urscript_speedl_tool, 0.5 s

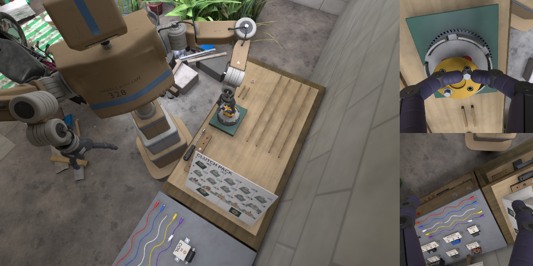R -412 687 197, 0 100 0, 87 0 49, 126, tips 0 -74 146, 0 74 147. L 111 998 557, 0 100 0, -81 0 59, 9, tips 0 14 130, 0 -12 131. Base. Camera 1961, -4 92 39, 100 4 0

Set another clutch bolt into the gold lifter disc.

speedl(in_tool([0.000, 0.000, 0.000, 0.00, 0.00, 0.00]), a=5) # right
rq_move(0) # right
set_thumb([0.000, 0.000, 0.000]) # right
set_index([0.000, 0.000, 0.000]) # right
speedl(in_tool([0.000, 0.000, 0.015, 0.00, -0.01, 0.01]), a=5) # left
rq_move(255) # left
set_thumb([0.000, 0.000, 0.000]) # left
set_index([0.000, 0.000, 0.000]) # left
set_base([0.000, 0.000, 0.000])
